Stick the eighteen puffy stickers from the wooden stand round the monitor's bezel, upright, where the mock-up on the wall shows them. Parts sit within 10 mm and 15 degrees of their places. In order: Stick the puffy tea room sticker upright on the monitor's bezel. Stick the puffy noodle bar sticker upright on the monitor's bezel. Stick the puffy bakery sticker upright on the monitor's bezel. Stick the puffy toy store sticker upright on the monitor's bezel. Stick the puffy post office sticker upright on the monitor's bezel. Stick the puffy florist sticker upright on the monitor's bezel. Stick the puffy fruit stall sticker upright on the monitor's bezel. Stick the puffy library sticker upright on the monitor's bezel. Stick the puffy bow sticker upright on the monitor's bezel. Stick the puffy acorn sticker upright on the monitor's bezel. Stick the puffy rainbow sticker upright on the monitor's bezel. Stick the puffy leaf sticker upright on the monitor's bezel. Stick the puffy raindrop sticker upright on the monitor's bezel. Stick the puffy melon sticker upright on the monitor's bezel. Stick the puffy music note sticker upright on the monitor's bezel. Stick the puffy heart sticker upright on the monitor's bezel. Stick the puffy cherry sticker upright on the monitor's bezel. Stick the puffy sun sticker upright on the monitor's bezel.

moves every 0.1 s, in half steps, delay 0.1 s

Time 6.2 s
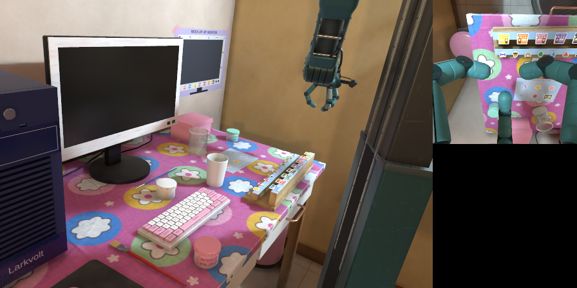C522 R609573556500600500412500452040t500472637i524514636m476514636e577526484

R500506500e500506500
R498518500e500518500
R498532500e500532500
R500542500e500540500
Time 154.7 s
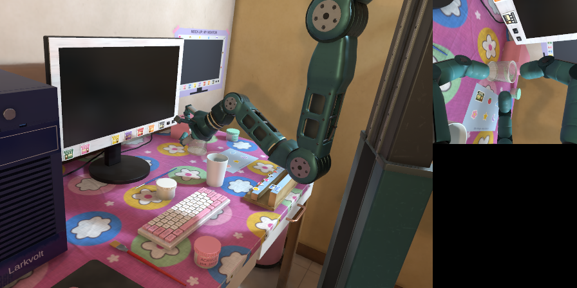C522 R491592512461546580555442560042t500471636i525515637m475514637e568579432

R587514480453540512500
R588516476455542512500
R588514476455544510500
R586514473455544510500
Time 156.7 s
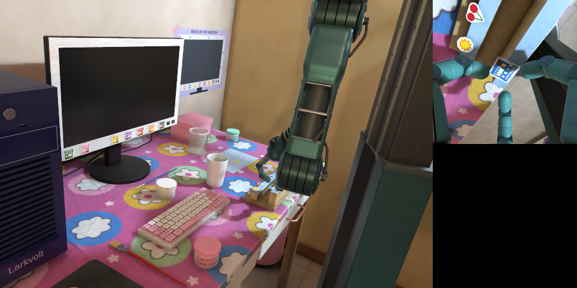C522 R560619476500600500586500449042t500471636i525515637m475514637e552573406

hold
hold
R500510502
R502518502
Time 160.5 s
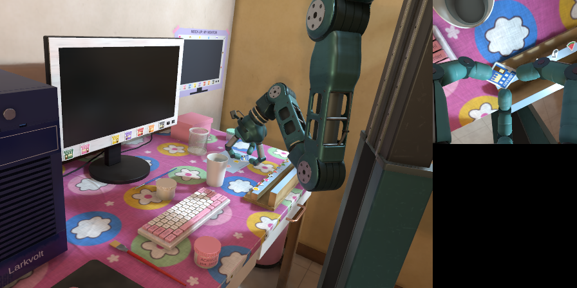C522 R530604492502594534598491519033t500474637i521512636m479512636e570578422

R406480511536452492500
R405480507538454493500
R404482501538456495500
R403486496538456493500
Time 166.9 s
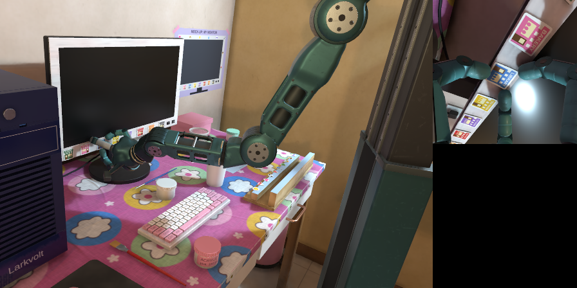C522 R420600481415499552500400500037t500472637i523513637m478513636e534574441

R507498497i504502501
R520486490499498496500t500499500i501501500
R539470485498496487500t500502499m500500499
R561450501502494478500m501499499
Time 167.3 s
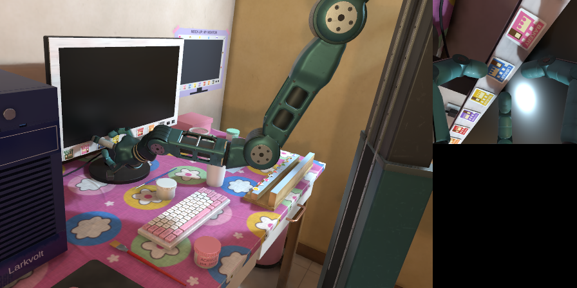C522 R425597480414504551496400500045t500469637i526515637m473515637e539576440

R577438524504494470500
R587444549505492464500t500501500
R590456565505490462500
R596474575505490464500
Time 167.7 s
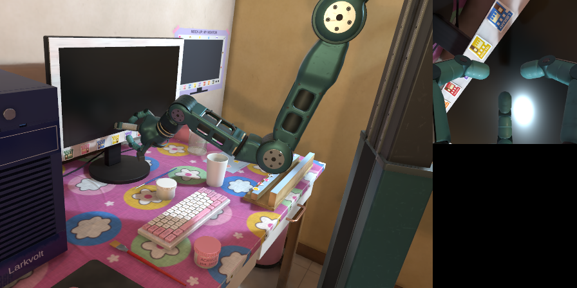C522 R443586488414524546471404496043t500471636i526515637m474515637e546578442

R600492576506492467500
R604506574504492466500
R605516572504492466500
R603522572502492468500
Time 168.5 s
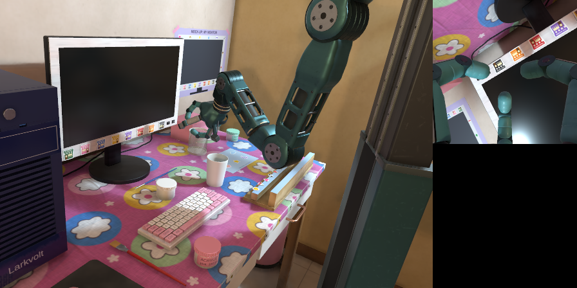C522 R488592518429561535432428485043t500471636i526515637m474515637e553578451

R610520567500492469500
R610520565499492471500
R610518563498492469500
R611516561498490469500
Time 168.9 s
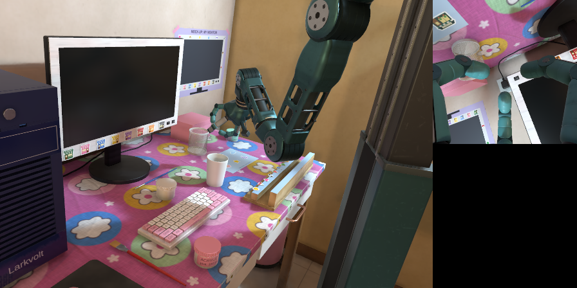C522 R513596532441575529419444481043t500471636i526515637m474515637e554576459

R613518560497490471500
R613518558495490471500
R612516555495490471500
R614516554495490471500
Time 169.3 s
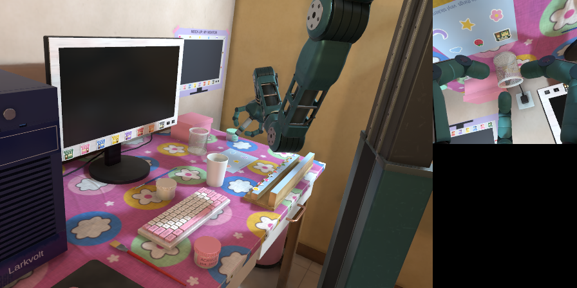C522 R538600544456587522411462475043t500471636i526515637m474515637e558573469

R615518550495490473500
R615518550495490473500
R613520549495488473500
R614524546493488472500
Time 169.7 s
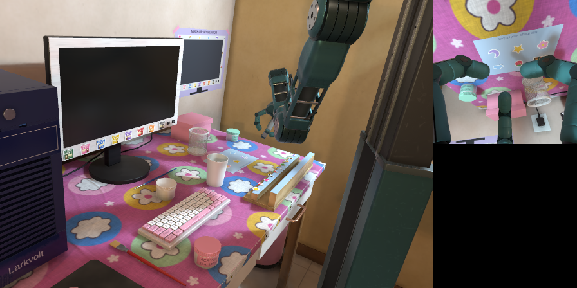C522 R563605554472595514408478468043t500471636i526515637m474515637e563569478

R614528544493488472500
R606536540493486474500
R597544534492486476500
R578552527494486479500
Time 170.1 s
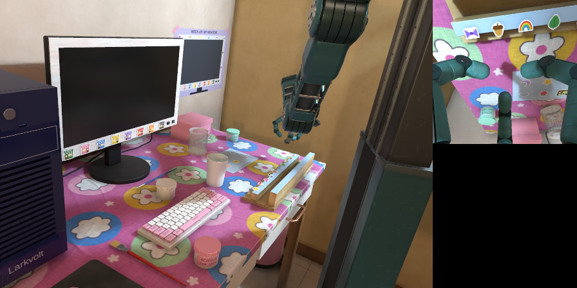C522 R587613562489599505409492460043t500471636i526515637m474515637e570563487

R555558522493488482500
R530556516494490487500
R513548508498492491500
R504530503499494494500
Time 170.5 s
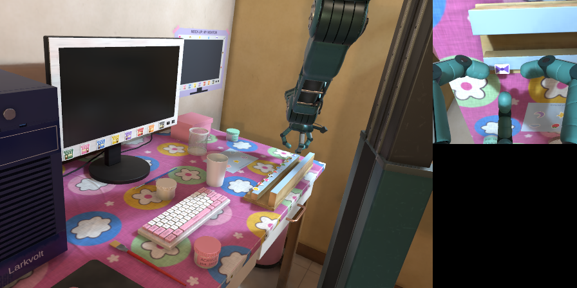C522 R596624565499600500412499453043t500471636i526515637m474515637e572559492

R500510500
hold
hold
R500502502t500502500i498499499m502499500
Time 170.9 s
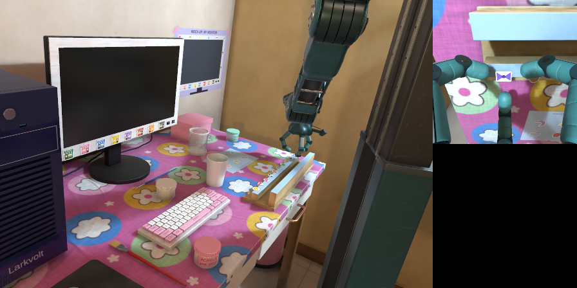C522 R596625565500600500413500451043t500471636i526515637m474515637e571559492

R500506502t500505500i495497499m504497500
R498506502
R498504500t500504500i496497500m504497500
R500504500t500503500i496498500m504497500
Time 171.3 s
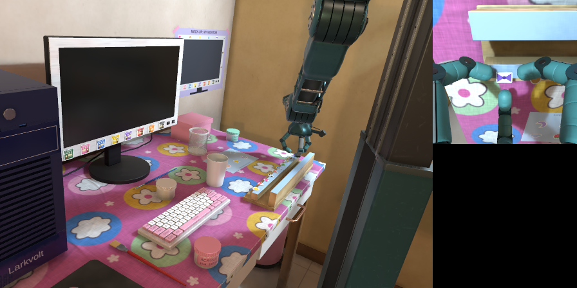C522 R596627566500600500413500451032t500476636i521512636m479512637e571558493

R500506500
Rt500499500i499500500m501499500
R498504502t500503498i494496497m506496497
R498508502t500501500i499500500m501500500
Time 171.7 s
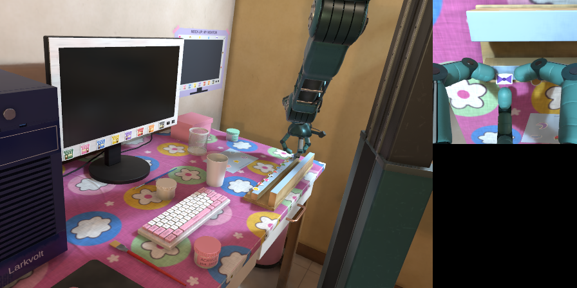C522 R596628566500600500413500452026t500477636i518510636m482510636e571558493

R498508500t500503499i496498498m504498498
Rt500500501i502501501m498501501
R500502500i502501501
Rt500500501
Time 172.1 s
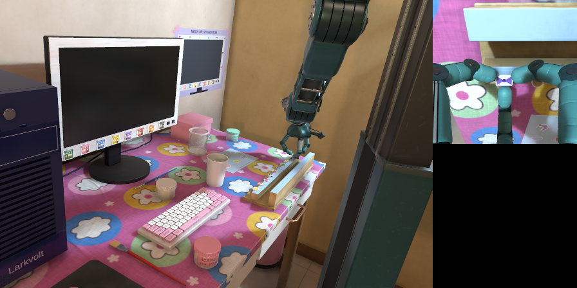C522 R596629566500600500413500451023t500480636i517510635m483510636e571558493

hold
hold
R500498498t500499501
R500494498i501501501
R500496500i500500501
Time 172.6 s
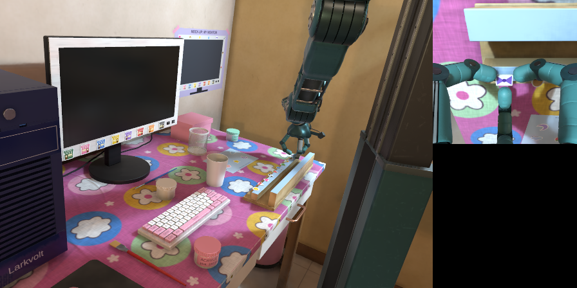C522 R596628566500600500413500452025t500479637i518510636m482510636e571558493

R500500500
R500502500
hold
hold
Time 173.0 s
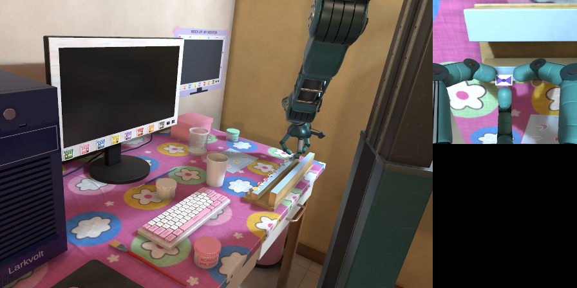C522 R596628566500600500413500451025t500479637i518510637m482510636e571558493

R500498500
R500496500
hold
R500502500
hold
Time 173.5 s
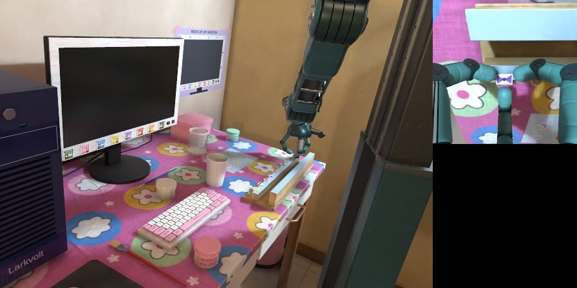C522 R596628566500600500413500452025t500479637i518510637m482510636e571558493

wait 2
Rt500505500i495497500m504498501
hold
Rt500505500i495497500m504498500
Rt500500499i495497499m505497499
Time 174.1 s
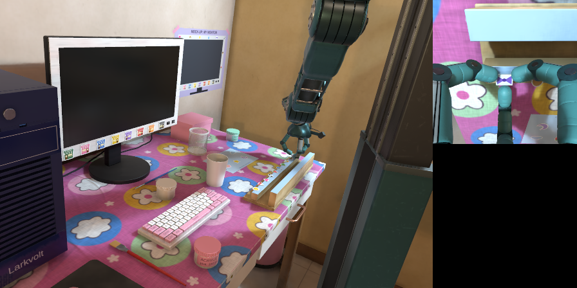C522 R596628566500600500413500451018t500482637i515508637m485509637e571558493

Rt500501498i497498498m503498498
Rt500502498i496498497m504498497
hold
Rm503498497
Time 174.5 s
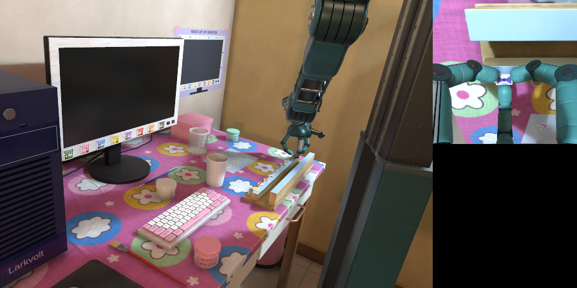C522 R596628566500600500413500451018t500482637i514508638m485508637e571558493

hold
hold
R500498500
R498490500500500502500
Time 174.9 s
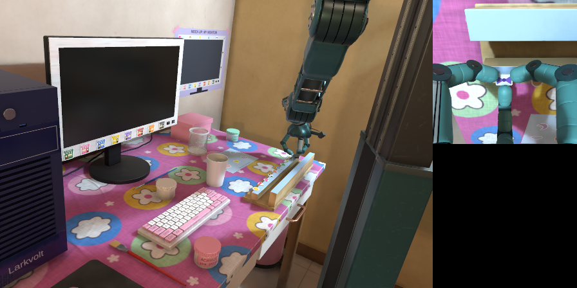C522 R596628566500600500413500451018t500482637i514508638m485508637e571558493

R496472499498508510500
R490454500497516518500
R475436502495524529500
R457430500493528539500
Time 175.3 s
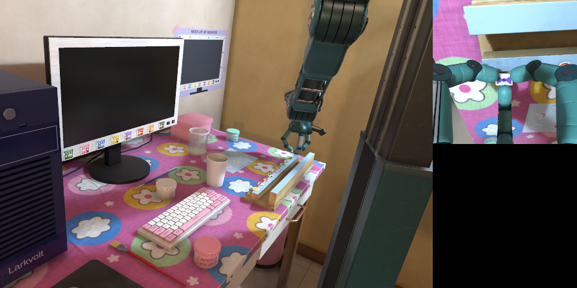C522 R593621566491600499409491459018t500482637i514508638m485508637e573556495

R438434503494532544500
R425442500494532546500
R416446501491532547500
R413450500491532547500
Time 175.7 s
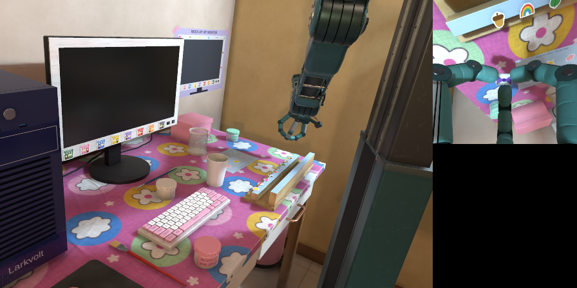C522 R578607566459591500410460481018t500482637i514508638m485508637e575553498

R409456499489532547500
R405462497489530549500
R405466497487530548500
R403468494485530548500
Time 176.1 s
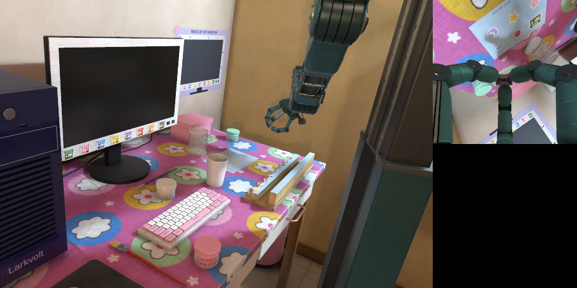C522 R558597566431572507428431505018t500482637i514508638m485508637e574553498

R402468492485530548500
R403470488483530546500
R405468486479530545500
R406466482477528545500t500502499i496497496
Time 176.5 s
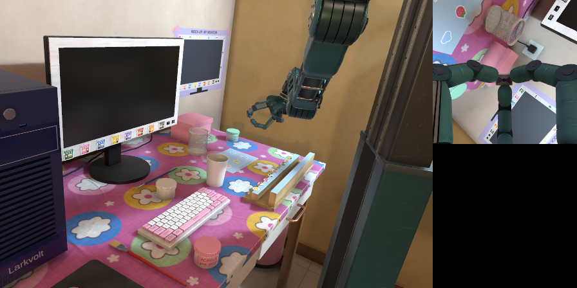C522 R536589565414547518459413527018t500482637i514508638m485508637e570558493

R406460479474528544500
R409454475470526543500
R416448472468522541500
R418444469464520538500
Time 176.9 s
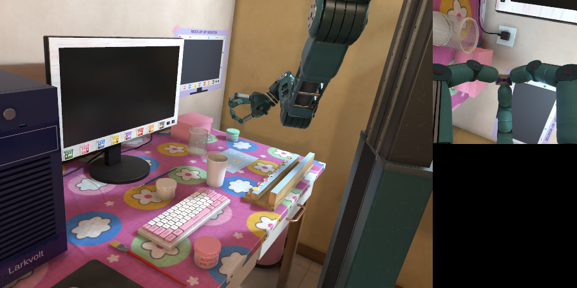C522 R516579560407523530495414551018t500482637i514508637m485509637e565564486

R421440465460518537500
R424436461459514535500
R430434461459512535500
R432430461457512535500
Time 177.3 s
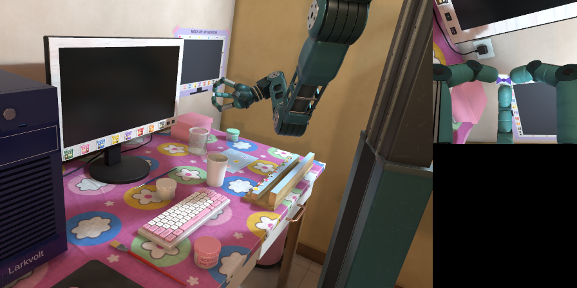C522 R499565553408508537523435572018t500482637i514508637m485508637e560568480

R434430459455510532500i497497498
R437428458454508530500
R438426460454508530500i497497498
R440426460454506530500i497497497m502497498
